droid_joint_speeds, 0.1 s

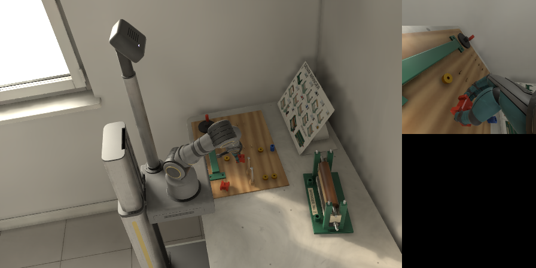R joints 27 43 54 137 12 -8 -87, 332 225 807, 17 -2 -99, 13 99 0, 31, tips 12 12 105, 17 56 106, 3 56 105. Torso joints 541. Base. Camera 142 -1190 2283, 2 74 -67, 99 -13 -12

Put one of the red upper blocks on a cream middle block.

[-0.35, -0.38, -0.22, -0.79, 0.12, 0.88, 0.26, 0.79, 0.000, 0.000, 0.000, 0.000, 0.000, 0.000, 0.000, 0.000, 0.000, 0.000, 0.000, 0.000, 0.00]
